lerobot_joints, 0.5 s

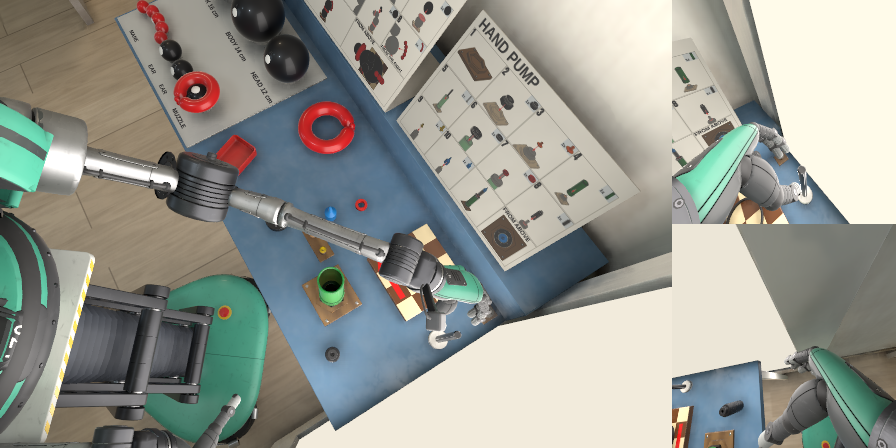R joints -36 -5 -18 139 -23 -72 107, 321 -115 941, 52 55 -65, 21 -82 -53, 96, tips 15 -12 123, 21 106 124, 4 106 125, -13 107 122, -28 104 102. L joints 46 10 -29 54 22 -49 47, 688 109 948, 14 -42 -89, -95 -32 0, 45, tips 15 -17 124, 23 -77 125, 6 -77 125, -10 -40 66, -21 -39 60. Torso joints 386. Camera 474 12 1759, -3 30 -95, 100 10 0
{"right_j1.pos": -35.6, "right_j2.pos": -5.3, "right_j3.pos": -17.9, "right_j4.pos": 139.1, "right_j5.pos": -23.0, "right_j6.pos": -72.2, "right_j7.pos": 106.7, "right_grip.pos": 100, "right_thumb_x.pos": 15.0, "right_thumb_y.pos": -12.0, "right_thumb_z.pos": 123.1, "right_index_x.pos": 21.1, "right_index_y.pos": 105.7, "right_index_z.pos": 124.2, "right_middle_x.pos": 4.0, "right_middle_y.pos": 106.3, "right_middle_z.pos": 125.3, "right_ring_x.pos": -12.5, "right_ring_y.pos": 106.7, "right_ring_z.pos": 121.6, "right_little_x.pos": -28.1, "right_little_y.pos": 104.4, "right_little_z.pos": 102.2, "left_j1.pos": 46.2, "left_j2.pos": 9.5, "left_j3.pos": -29.1, "left_j4.pos": 54.4, "left_j5.pos": 21.8, "left_j6.pos": -48.9, "left_j7.pos": 46.6, "left_grip.pos": 47, "left_thumb_x.pos": 15.4, "left_thumb_y.pos": -16.9, "left_thumb_z.pos": 124.4, "left_index_x.pos": 23.4, "left_index_y.pos": -77.0, "left_index_z.pos": 125.2, "left_middle_x.pos": 6.5, "left_middle_y.pos": -77.1, "left_middle_z.pos": 125.2, "left_ring_x.pos": -9.7, "left_ring_y.pos": -40.2, "left_ring_z.pos": 66.1, "left_little_x.pos": -21.2, "left_little_y.pos": -39.1, "left_little_z.pos": 59.8, "t1.pos": 385.8}

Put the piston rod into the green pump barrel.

{"right_j1.pos": -35.6, "right_j2.pos": -5.3, "right_j3.pos": -17.9, "right_j4.pos": 139.1, "right_j5.pos": -22.9, "right_j6.pos": -72.2, "right_j7.pos": 106.6, "right_grip.pos": 100, "right_thumb_x.pos": 14.9, "right_thumb_y.pos": -12.0, "right_thumb_z.pos": 123.1, "right_index_x.pos": 21.1, "right_index_y.pos": 105.6, "right_index_z.pos": 124.2, "right_middle_x.pos": 3.9, "right_middle_y.pos": 106.3, "right_middle_z.pos": 125.3, "right_ring_x.pos": -12.6, "right_ring_y.pos": 106.7, "right_ring_z.pos": 121.6, "right_little_x.pos": -28.1, "right_little_y.pos": 104.4, "right_little_z.pos": 102.2, "left_j1.pos": 47.6, "left_j2.pos": 5.9, "left_j3.pos": -29.9, "left_j4.pos": 45.7, "left_j5.pos": 19.8, "left_j6.pos": -42.4, "left_j7.pos": 47.1, "left_grip.pos": 35, "left_thumb_x.pos": 15.4, "left_thumb_y.pos": -22.9, "left_thumb_z.pos": 124.4, "left_index_x.pos": 23.4, "left_index_y.pos": -72.0, "left_index_z.pos": 125.2, "left_middle_x.pos": 6.5, "left_middle_y.pos": -72.1, "left_middle_z.pos": 125.2, "left_ring_x.pos": -9.8, "left_ring_y.pos": -40.2, "left_ring_z.pos": 66.2, "left_little_x.pos": -21.0, "left_little_y.pos": -39.2, "left_little_z.pos": 59.9, "t1.pos": 385.8}
